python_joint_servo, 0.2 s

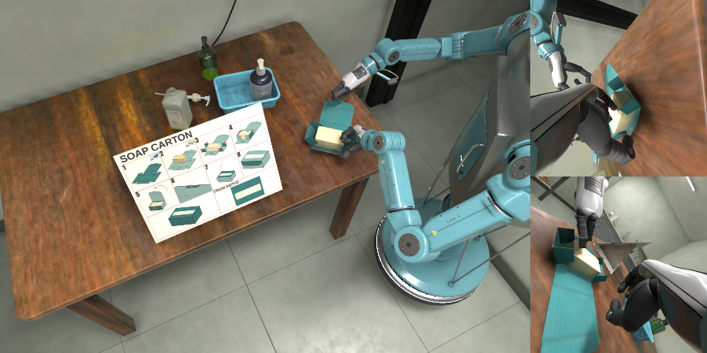R joints 31 39 -32 108 56 -40 -30, 550 -143 78, 45 19 -87, 46 79 41, 6, tips 18 32 106, 18 63 108, 6 43 74. L joints 40 24 -57 115 18 -65 -29, 493 31 48, 61 16 -77, -16 98 8, 37, tips 16 -12 113, 15 -83 113, 6 -44 74. Torso joints 243. Base. Camera 483 803 1083, 17 -49 -86, -95 -32 -1
right.servo_j([0.545, 0.689, -0.560, 1.882, 0.980, -0.692, -0.516])
right.gripper.move(0.006)
right.move_thumb(0.018, 0.032, 0.106)
right.move_index(0.018, 0.063, 0.108)
right.move_middle(0.006, 0.043, 0.074)
left.servo_j([0.702, 0.423, -0.989, 2.008, 0.314, -1.136, -0.507])
left.gripper.move(0.037)
left.move_thumb(0.016, -0.012, 0.113)
left.move_index(0.015, -0.083, 0.113)
left.move_middle(0.006, -0.044, 0.074)
torso.move(0.243)
base.move(0.000, 0.000, 0.000)

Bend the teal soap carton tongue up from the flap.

right.servo_j([0.484, 0.732, -0.556, 1.813, 1.034, -0.575, -0.597])
right.gripper.move(0.007)
right.move_index(0.018, 0.062, 0.108)
right.move_middle(0.006, 0.044, 0.074)
left.servo_j([0.704, 0.415, -1.000, 1.982, 0.314, -1.143, -0.514])
left.gripper.move(0.040)
left.move_thumb(0.015, -0.012, 0.113)
left.move_index(0.018, -0.090, 0.116)
left.move_middle(0.006, -0.044, 0.075)
